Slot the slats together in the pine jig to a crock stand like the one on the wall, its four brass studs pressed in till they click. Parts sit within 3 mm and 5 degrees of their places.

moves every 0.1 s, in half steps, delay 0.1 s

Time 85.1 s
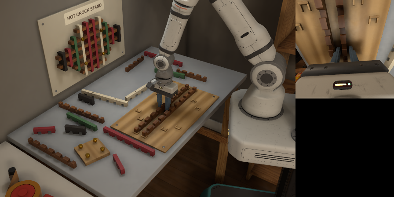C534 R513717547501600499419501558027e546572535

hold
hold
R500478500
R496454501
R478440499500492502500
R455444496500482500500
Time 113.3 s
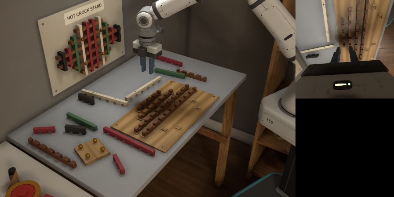C534 R496676554500600499583499445027e576577531

R508498529500506500500
R508498529
R506500519500502500500 B498519505
R505500509500502500500 B499519505
R507500507 B500519500
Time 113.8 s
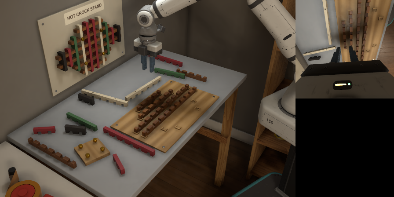C534 R496676557501600499582499443027e576577533

R510500515500502500500 B501519499
R512500519 B502520497
R514500516500502500500 B503520495
R516500518 B503520494
R516498518500502500500 B504520492
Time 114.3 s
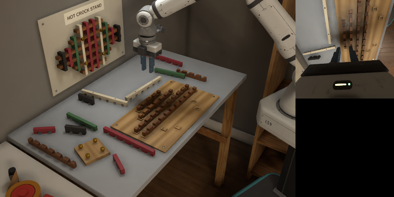C534 R496677557501600499582499443027e575576532

R516498516 B505520492
R516500512 B505520491
R518500516 B506520491
R520498518 B507520491
R518500516 B508520488
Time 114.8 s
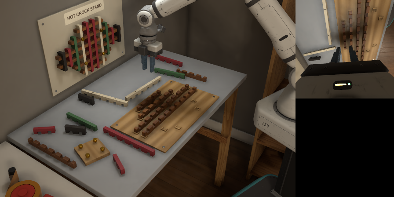C534 R497676558500600499582499443027e574574530

R521502520500502500500 B509519487
R523500523 B509519485
R525498523500502500500 B509519483
R527498523 B510519483
R525500521 B511519483
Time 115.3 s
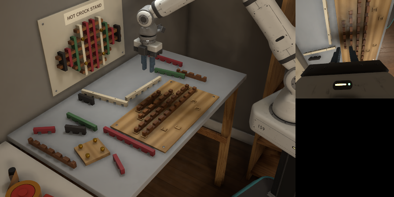C534 R497676558500600499582499443027e572572528

R525502519 B511519483
R527500521 B512519482
R529498523 B512519482
R527500519 B512518481
R527500521 B513518481
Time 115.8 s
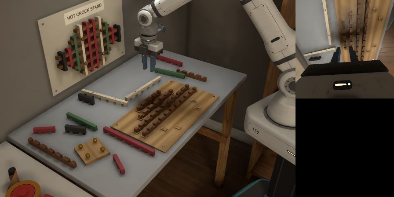C534 R497676559500600499582499443027e570570525

R529500521 B514518481
R529500521 B514518481
R529500521502502500500 B514517481
R529500521 B514517481
R527498521 B514517481
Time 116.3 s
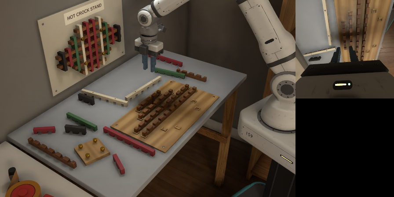C534 R497677559500600500582500442027e566568521

R529498523 B514517481
R529500523 B514516481
R529500521 B514516481
R529500521 B514516481
R529500523 B514516481
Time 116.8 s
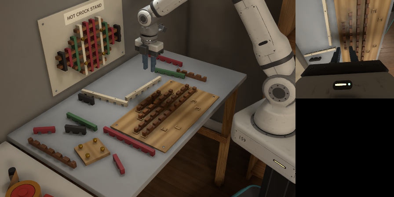C534 R497676559500600500581500442027e563566517

R529500523 B515515481
R529500521 B514515481
R529500519 B514515481
R529500521 B514515481
R527500521 B513515481
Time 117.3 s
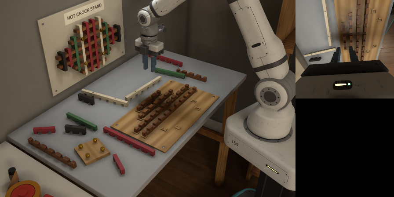C534 R498676559500600500581500442027e559565513

R527500519 B513514481
R529498521 B513514481
R525498519 B512514481
R525500519 B512514481
R525500519 B512513481
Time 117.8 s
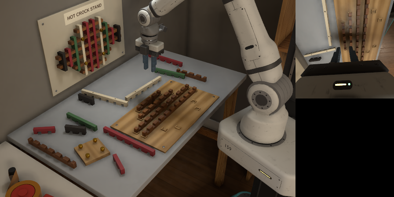C534 R498676559500600500581500442027e556564510

R522500515 B511513480
R522500515 B510513480
R522500517 B510513480
R522500515 B510513480
R520500514 B509512480
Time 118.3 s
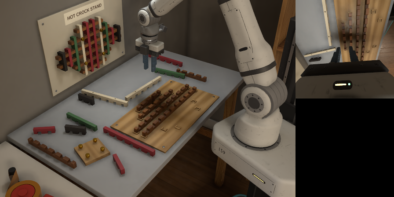C534 R498676560500600500581500442027e552563507

R518500514 B508512480
R518500514 B507512480
R516500512 B506512480
R515498510 B506512480
R513498510 B505512481
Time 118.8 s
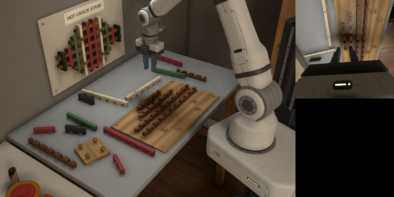C534 R498677560500600500581500442027e550563505

R511500509 B504512481
R511500509 B504512483
R509500505 B503512484
R506500501500498498500 B502511484
R506500503 B501511486
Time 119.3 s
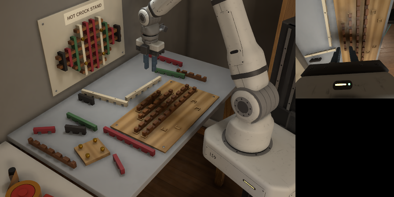C534 R498676560500600500581500441027e548563503

B500511487
B500511489
R498500498500498500500
R498500496 B498511491
R500500498
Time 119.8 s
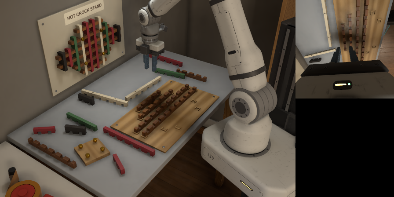C534 R498676560501600500581499441027e547563503

R495500495
R495500495500498500500
R498500496
R498498498
hold
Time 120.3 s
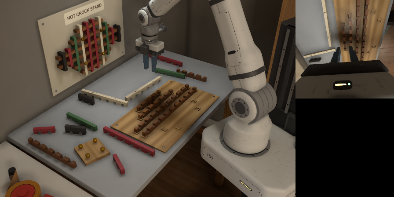C534 R498676560501600500581499442027e546563503

R498500498
hold
hold
B500500500
R500506500
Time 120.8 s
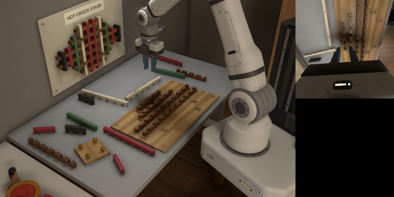C534 R498676560501600499581499442027e546563503

R498518498e500518500
R502534502e500536500
R502546502e500546500
R498552498e498546502
R500550500e498544502
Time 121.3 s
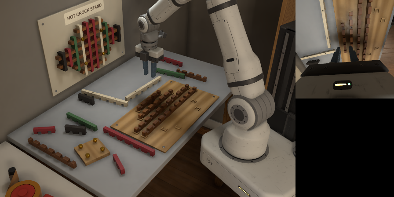C534 R497685560501600500581499442027e546569503

R500544500e500542500
R500540500e500542500
R500540500e500542500
R500534500e502540498
R500522500e505532493
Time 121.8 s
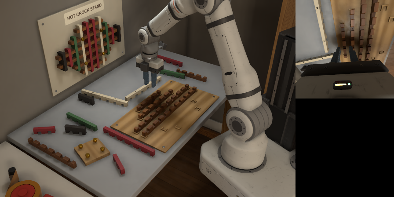C534 R498697560501600499581499442027e546581503

hold
hold
R500500500
hold
hold
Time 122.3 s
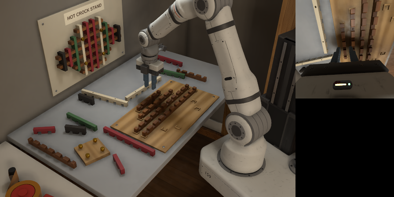C534 R498698560501600500581499442027e546585503

R482502484500504500500
R463502466500512500500
R443504449500522500500
R430504438500532500500
R421506433500538500500
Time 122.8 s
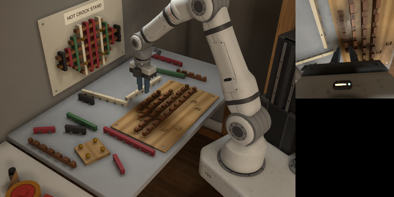C534 R489699552501600500574499433027e543585500

R421504431500538502500
R423504431498538502500
R423504431498538502500
R423506433500538502500
R423504431500538500500
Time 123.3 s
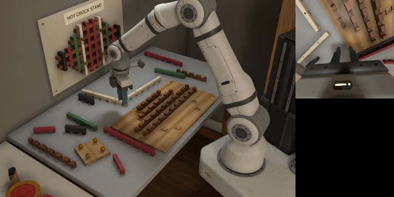C534 R468700533501600500546500411027e534587494

R423504431498538500500
R423504431498538502500
R423504433500538502500
R423504433500538502500
R423506431498538500500
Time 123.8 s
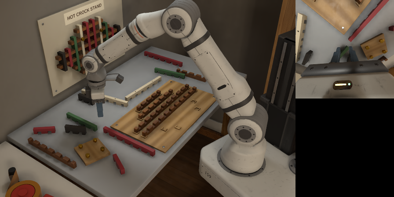C534 R447701515500600500512500401027e522592488

R423504431498538500500
R423504433500538502500
R423504433500538502500
R425504431498538502500
R423506431498538502500
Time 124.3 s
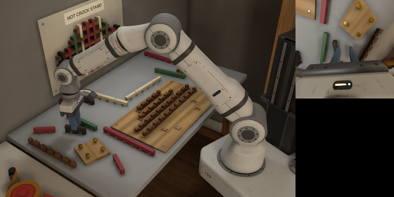C534 R426703496500600500476500403027e509601481

R423508433500538500500
R425512435500536500500
R439520445500530502500
R457524461498522502500
R479516480498512500500
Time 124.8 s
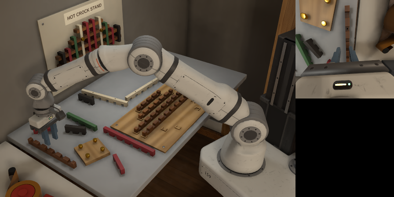C534 R408706480500600501447501415027e496615473

R493506495
hold
R500500502500500502500
hold
hold
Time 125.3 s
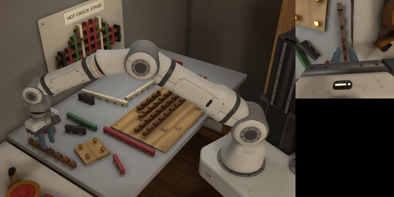C534 R406708478500600500444500417027e494618472

R504518501
R506538503
R504546501
R500540500
R500530500
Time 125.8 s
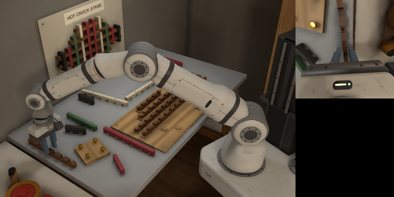C534 R407715479500600500444500417027e493619473

R500522500
R500510500
R500502500
hold
hold
R500500500500500500473
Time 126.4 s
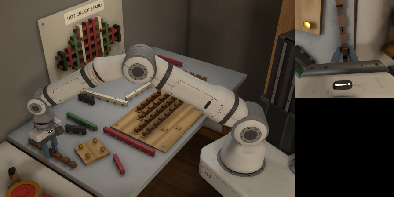C534 R407719479500600500444500417027e491621473

hold
hold
hold
hold
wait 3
R500476500
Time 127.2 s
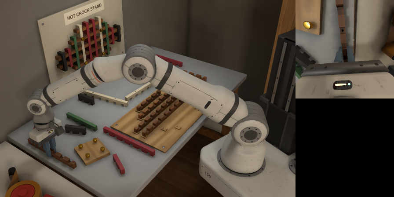C534 R407719479500600500444500417013e491622473

R504454501500498500500
R524434511500490500500
R547432522498482500500
R571448533496474501500
R588472541496468501500
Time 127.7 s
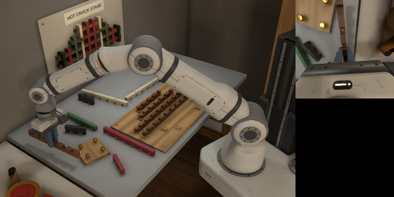C534 R412707481499600499450499413013e498612474

R594490544498466500500
R594496544498466500500
R594500542496466501500
R594500542496466499500
R596500544498466498500
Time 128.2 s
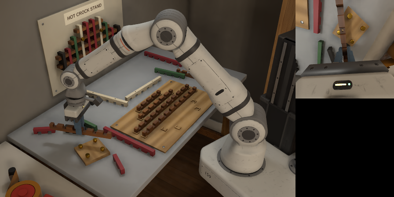C534 R436704492498600496479495402013e515596479

R596500544498466500500
R596500544496466499500
R596498544496466499500
R594500544498466498500
R596500544498466498500
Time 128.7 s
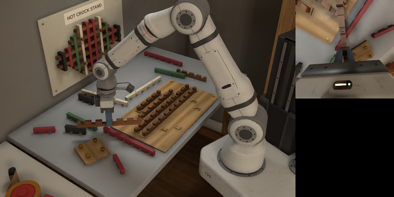C534 R462704504500600492511492401013e530586484

R596500544498464496500
R596500544498464496500
R596498544498466498500
R596498544498466498500
R597500546498466496500
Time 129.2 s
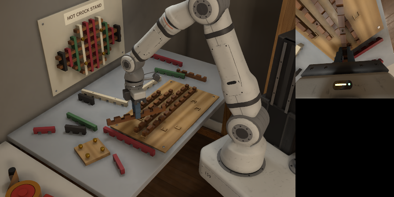C534 R488704516504599489542489410013e543581487

R595500546498466496500
R597500546498466496500
R597500546497466494500
R597506546499464494500
R592512543499466496500
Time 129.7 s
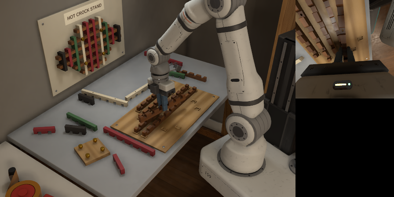C534 R514704528509599488568485428013e554578490

R570524527499476496500
R544534517499486496500
R519526508500492498500
R506510503
hold
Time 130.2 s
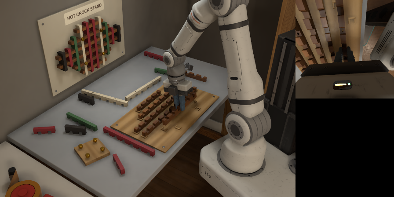C534 R530710535514598489580482443013e556579494

R498500500
hold
hold
R498516500
R496530502498500498500
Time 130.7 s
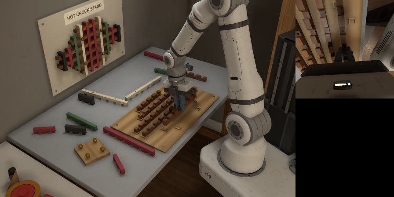C534 R530710535514598489580483443013e556579495

R496528502
R498518502
R502508504
R505504509
R497504510
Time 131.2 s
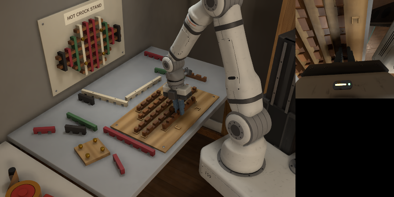C534 R529715535514598488580481443013e553581499

R491502509502500502500
R493504507507500509500
R493504505514500516500
R495506505517500520500
R497506504514500518500
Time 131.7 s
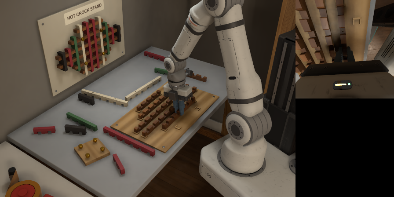C534 R529716536509599492581488443013e554581498

R498504502510502513500
R500502500
hold
hold
R500502500500500500514
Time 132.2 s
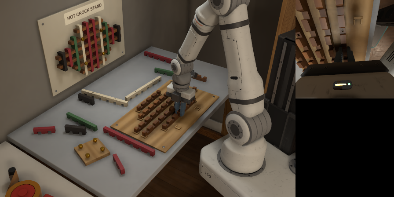C534 R529717536500600499581499442013e557579496

hold
hold
hold
hold
hold
hold
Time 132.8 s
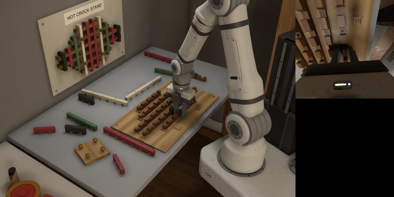C534 R529717536500600499581499442027e557579496

hold
R500478500
R501454504500502500500
R507442523500508500500
R512444547500516500500
R516462560500526500500
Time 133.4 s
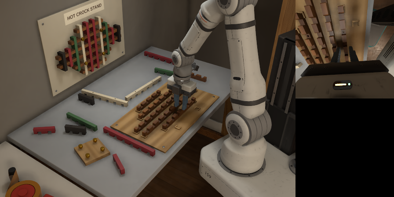C534 R530708539500600499579499439027e561577491

R516482564500534500500
R517494566500538498500
R517498566502538498500
R517500566502536500500
R517500566500536500500
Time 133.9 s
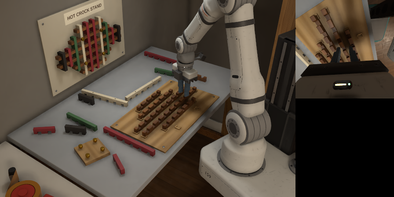C534 R534704557500600499555499417027e563579497

R519500568500538500500
R518500566502538500500
R517500566502536500500
R517500566502536500500
R517500566500536500500
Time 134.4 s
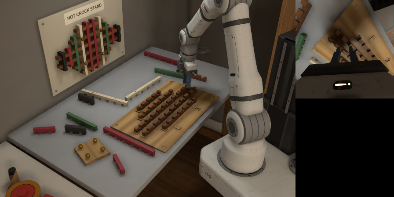C534 R539704575499600499524500403027e562583508

R517498566500536500500
R517500566500538500500
R517500566502538500500
R518500566502536500500
R517500566502536500500
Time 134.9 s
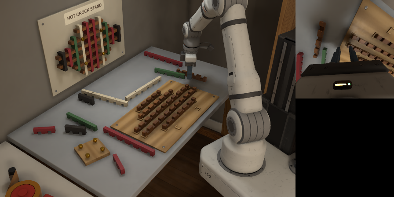C534 R543704593499600500489500401027e563589519

R517500566500536500500
R517500566500538500500
R517504566500538500500
R516510562502536498500
R514518551502530500500
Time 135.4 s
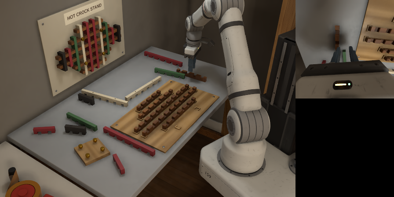C534 R547704609499600499459499409027e564598531

R509520537500522500500
R505514520500512500500
hold
hold
hold
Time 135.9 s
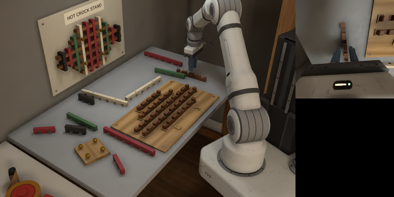C534 R549708617500600500444500417027e565604538

R496518502
R492534503
R492544501
R498540500
R500530500
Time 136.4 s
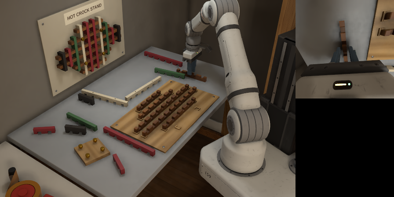C534 R548715618500600500444500417027e564607540

R500522500
hold
R500502500
hold
R500500500
R500500500500500500473
hold
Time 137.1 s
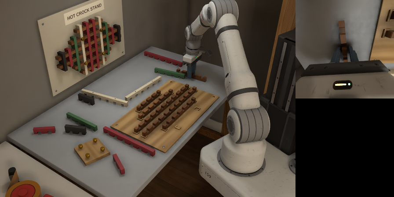C534 R548719618500600500444500417027e563609542

hold
hold
hold
hold
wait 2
R500476500
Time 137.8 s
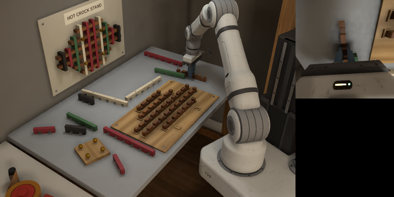C534 R548719618500600500444500417013e563609542

R499454496500498500500
R495436478500488500500
R492436457498478500500
R490452439496470502500
R489474431496466502500
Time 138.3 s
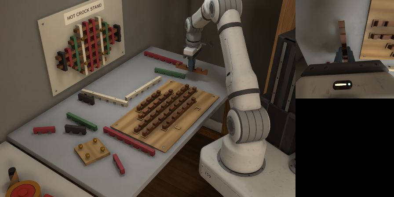C534 R547706612500600500454499411013e564601535

R489490427494464501500
R488496425494462501500
R488498425496462501500
R488498425496464501500
R488500425494464501500
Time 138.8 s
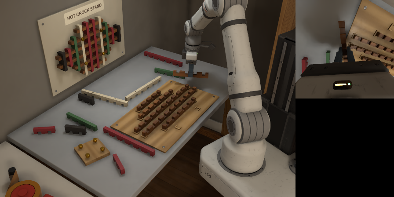C534 R544704592499600496486496401013e564591522

R491500427494464501500
R489500427496462499500
R488500425496462499500
R488500425494464499500
R491500427494464499500
